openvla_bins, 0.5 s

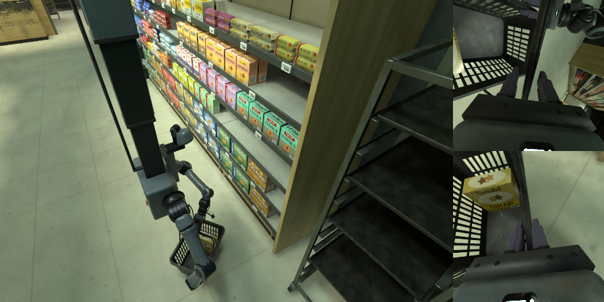R -132 836 1763, 27 8 96, 93 24 -28, 19. L -218 589 1776, -26 96 -5, -27 -13 -95, 40. Base. Camera 2005, -1 -76 -65

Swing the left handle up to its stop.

128 128 128 128 128 128 126 128 127 130 128 128 128 109 128 128 128
